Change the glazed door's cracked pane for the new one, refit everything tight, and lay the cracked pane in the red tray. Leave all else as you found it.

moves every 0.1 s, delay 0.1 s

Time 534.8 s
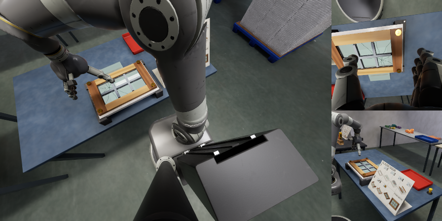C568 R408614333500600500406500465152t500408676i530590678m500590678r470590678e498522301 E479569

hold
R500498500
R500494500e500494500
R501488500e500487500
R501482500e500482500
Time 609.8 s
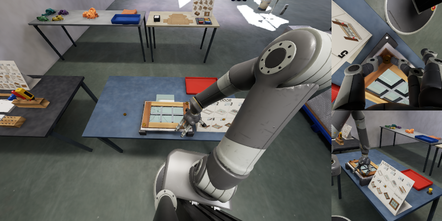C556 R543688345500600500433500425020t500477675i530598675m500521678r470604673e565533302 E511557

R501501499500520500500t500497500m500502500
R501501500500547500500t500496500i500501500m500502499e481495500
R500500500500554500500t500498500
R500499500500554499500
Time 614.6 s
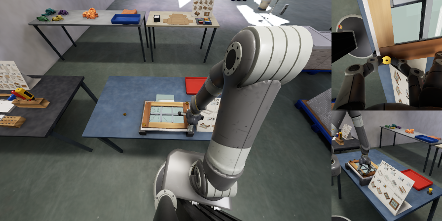C556 R544689345500600500522500597019t500478675i530620661m500520678r470621660e542530303 E511557

R500499500500450500500t500516494i500492506m500476490r500492506
R500499500500447500500i500492506r500492506
R500499500500447500500i500492505r500492505
R501500500500447500500t500515494i500492505r500492505
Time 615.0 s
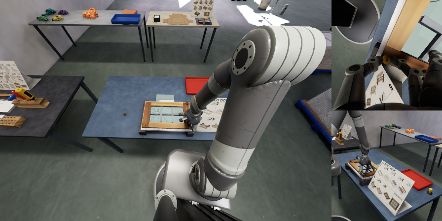C556 R543688345500600500449500586018t500478675i530611668m500520677r470611667e548530302 E511557

R501500500500447500500i500492505r500492505
R500500500500447500500i500492505r500492505
R500500499500447500500r500493504
R500499499500447500500
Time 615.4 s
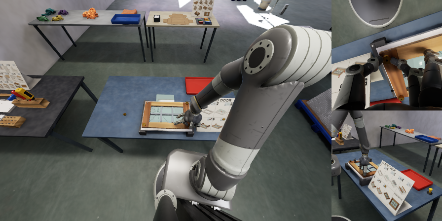C556 R543688345500600500402500519018t500478675i530601674m500520678r470602674e555531302 E511557

R501499500500448500500
R501499500500448500500
R500498500500447500500r500498501
R501498500500447500500e514502499
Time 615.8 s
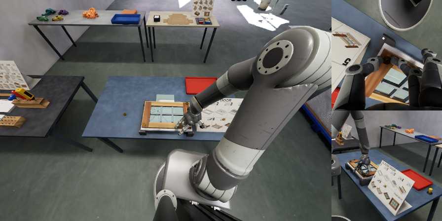C556 R543688345500600500419500441018t500478675i530599675m500520678r470599675e563532301 E511557

R501499500500462500500
R500500501500484500500
hold
hold
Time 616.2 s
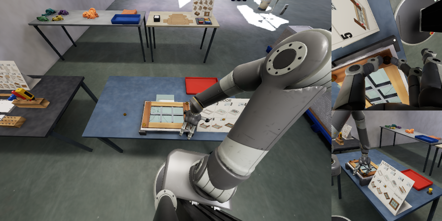C556 R543688345500600500454500411018t500479675i530599675m500520678r470597676e565532301 E511557

R501498500
R501493500
R500485500500500500500t500514495m500477491
R500474499
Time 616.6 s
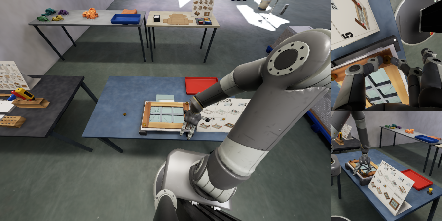C556 R544685345500600500454500411018t500478675i530599675m500520678r470597676e565531298 E511557

R500465499
R500455500
R501447501t500513495i500500499
R504444504m500478491
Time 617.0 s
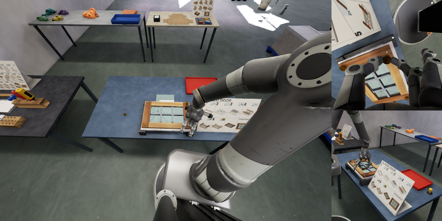C556 R544668345500600500454501411018t500478675i530599675m500520678r470597676e556522279 E511557

R508443509i500499500
R517451519499507501500i500496502
R527461529499516501500
R538475537499523501500
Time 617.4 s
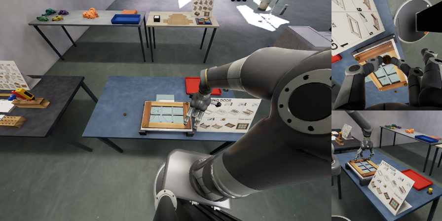C556 R550645351500600500447500415018t500478675i530597676m500520678r470597676e546520270 E511557

R543486542500526500500
R543492544500526500500
R543494544500525500500
R544495544500524499500
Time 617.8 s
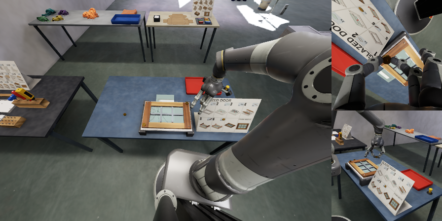C556 R568638368499600500419499441018t500478675i530595677m500520678r470597676e566525283 E511557

R544495544500524499500
R544495544501524499500
R544495544501524499500
R544495543500524499500
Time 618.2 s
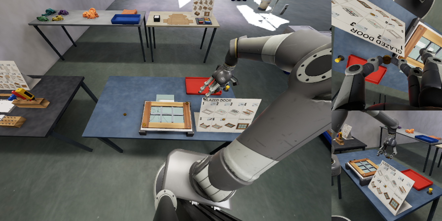C556 R588636388499600500403499475018t500478675i530595677m500520678r470597676e578535298 E511557

R543496544500524499500
R543501544501526499500
R542508542501529499500
R536523537501523499500
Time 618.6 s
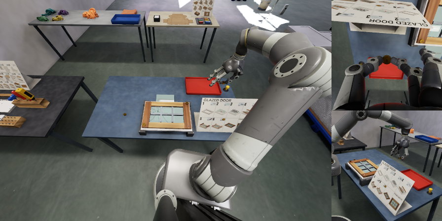C556 R607635407499600499401499514018t500478675i530595677m500520678r470597676e585551315 E511557

R529539530501513499500
R519552519501506499500
R509558510
R504560503
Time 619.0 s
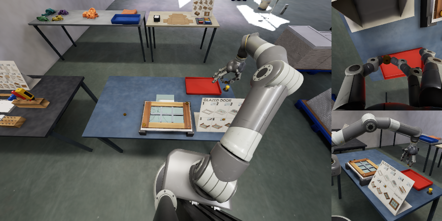C556 R618654417499600499406499533018t500478675i530595677m500520678r470597676e590567326 E511557

R501561501e512522505
R500562500e512524506
R500562500e509526508
R498562500e507528509
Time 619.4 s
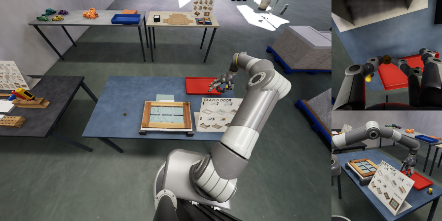C556 R619681418499600499406500533018t500478675i530595677m500520678r470597676e594579330 E511557

R498561500e507531509
R499553500
R500544499
R499530500
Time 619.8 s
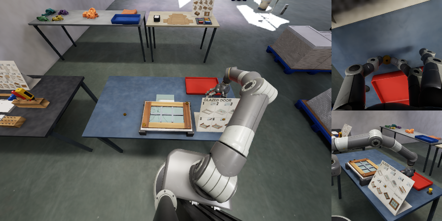C556 R619706418499600499406500533018t500478675i530595677m500520678r470597676e596592334 E511557

R499518500
R500509500
hold
hold
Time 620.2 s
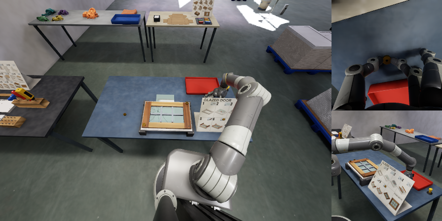C556 R619713418500600500405500533018t500479675i530595677m500520678r470597676e597595335 E511557

Rt500510496m500481492
Rt500504499m500492497
Rt500499500m500501500
R500499500t500498500m500502500
R500490499t500497500m500502500
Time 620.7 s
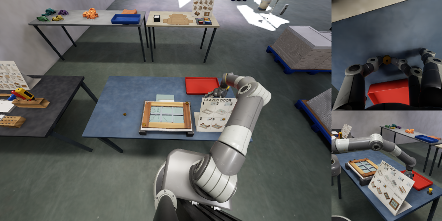C556 R619713418500600500405500532022t500477675i530595677m500522678r470597676e597595335 E511557

R500477500t500496500m500503500
R498462501t500491500i500512493m500508500r500511494
R494455503500502500500i500517491r500516490
R485465508500513500500i500523485r500516490
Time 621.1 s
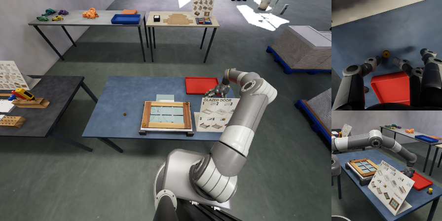C556 R618698419500600501406500533035t500470676i530604672m500528678r470605671e595585333 E511557

R476481513499526500500i500516489r500515489
R469491517499533500500i500512490r500513490
R465492519499535500500i500507494
R463492519500535500500i500505496r500506495
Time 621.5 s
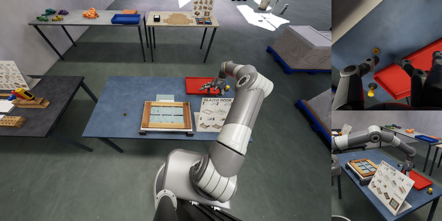C556 R605692426500600500431500573040t500467675i530622659m500530678r470622659e586582338 E511557

R463493520500535500500
R465493518500535500500
R466493515500535500500e479502509
R467492510500535500500
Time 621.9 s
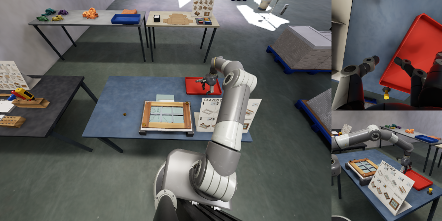C556 R589688434500600500480500598040t500467675i530625657m500531678r470624657e575583343 E511557

R468493506500535500500
R469493501500536500500
R471493496500536500500
R473492491501535500500
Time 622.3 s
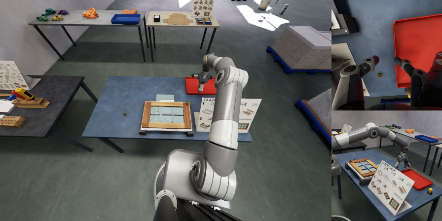C556 R576685435500600500535500594040t500467675i530625657m500531678r470624657e565578344 E511557

R473492487500535500500
R475492482500535500500
R476493477500535500500
R478493472500535501500
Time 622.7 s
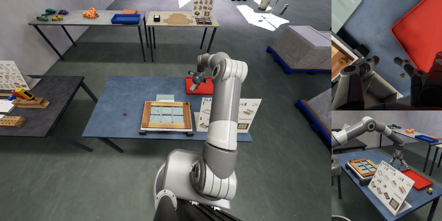C556 R564682428500600500579499561040t500467675i530625657m500531678r470624657e557566340 E511557

R479492468500535501500
R480492466499536500500
R480493464499536500500e483472480
R479493464499535500500
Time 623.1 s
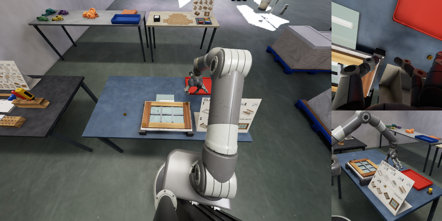C556 R555679413500600501600500509040t500467675i530625657m500531678r470624657e549553332 E511557

R481494465499534500500
R483500470499529500500
R486509477499523500500
R493519488499513500500
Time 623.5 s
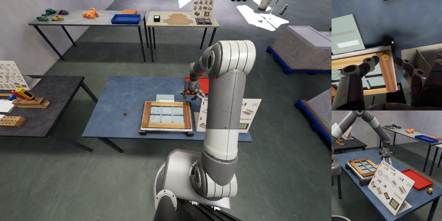C556 R547679400500600500593500464040t500467675i530625657m500531678r470624657e541545325 E511557

R498525497
R500522500
R500513500
R500505499
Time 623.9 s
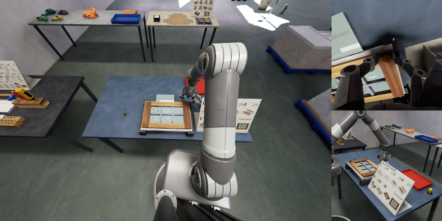C556 R546688399500600499592500461040t500467675i530625657m500531678r470624657e540549329 E511557

hold
R501500500
hold
hold
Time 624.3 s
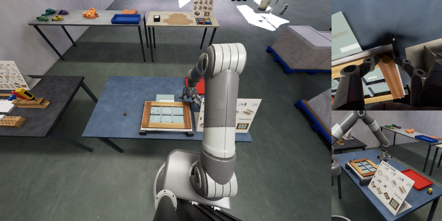C556 R546688399500600500592500462040t500467675i530625657m500531678r470624657e540549329 E511557

R500500500
hold
R500501500501500500500
R500502500t500508500m500491500
Rt500511500m500488500
Rt500511501m500488500
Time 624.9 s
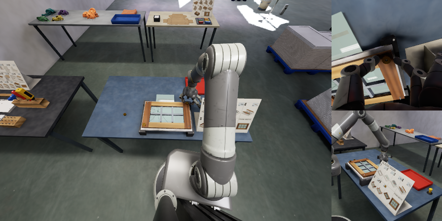C556 R546689399500600500592500462029t500472676i530625657m500524678r470624657e540550329 E511557

Rt500502500m500496499
Rt500502498i500498502m500492496r500497503
R499500500t500503498i500496503m500490496r500493506
R499500500500488500500t500504498i500495504m500489496
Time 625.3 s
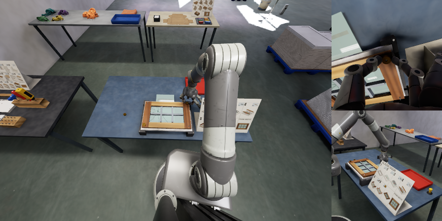C556 R546689399500600500592500462024t500475675i530623659m500523678r470622659e540550329 E511557

R499499500500466500500t500505498i500495504m500488495
R499499500500451500500t500505498i500492506m500487495r500496503
R501500500500513500500t500507498i500492506m500488496r500495504
Rt500508498i500493505m500487496r500495504
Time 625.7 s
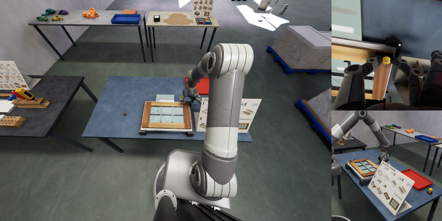C556 R546689399500600500600500491019t500476675i530614665m500519677r470616664e542550329 E511557

Rt500509498i500495503r500496503
Rt500509497i500496503m500485495
Rt500510497i500496502m500483494
Rt500507498i500498501m500489496
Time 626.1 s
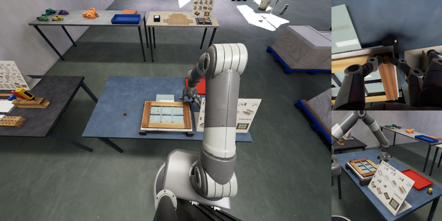C556 R546689399500600500597500474018t500477675i530609669m500519677r470612667e541550329 E511557

Rt500502499i500501499m500498499r500501500
Rt500499500m500501500
Rt500498500m500503500
Rt500497500m500504500
Rt500494500i500503498m500507500r500501499
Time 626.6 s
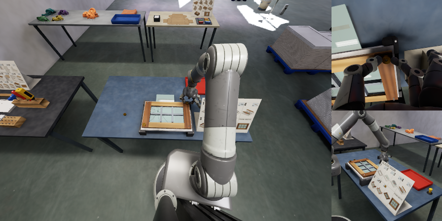C556 R546689399500600500597500474024t500475675i530610668m500522677r470613667e541550329 E511557

Rt500492500i500509494m500508500r500506495
Rt500494500i500511492r500509493
Ri500510492r500509492
Ri500507494m500502501r500506495
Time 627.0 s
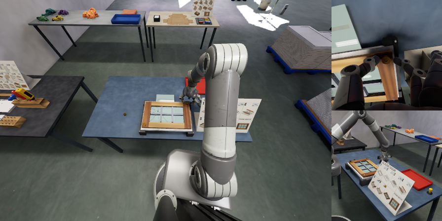C556 R546689399500600500597500474038t500468675i530620661m500529677r470621660e541550329 E511557

Rr500503497
Rr500505496
Rt500500501
Ri500501499
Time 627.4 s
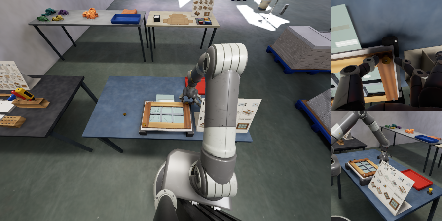C556 R546689399500600500597500474040t500467675i530624658m500531678r470624658e541550329 E511557

Rr500501499
hold
R500499500
R500498499
hold
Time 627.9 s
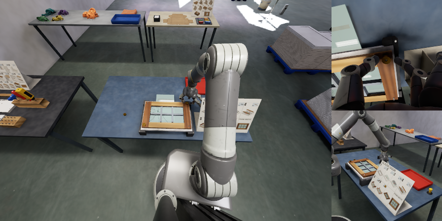C556 R546688398500600500597500474040t500467676i530624657m500531678r470625657e541549329 E511557

hold
hold
R500500500500507500500
R500500500500513500500
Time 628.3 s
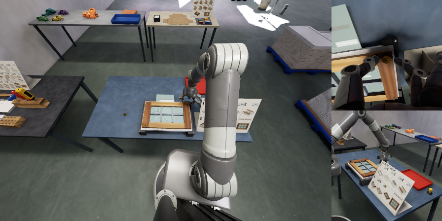C556 R546688398500600500595500470040t500467676i530624657m500531678r470625657e541549329 E511557

R500500500500515500500
R500500500500515500500
R500500500500509500500
hold
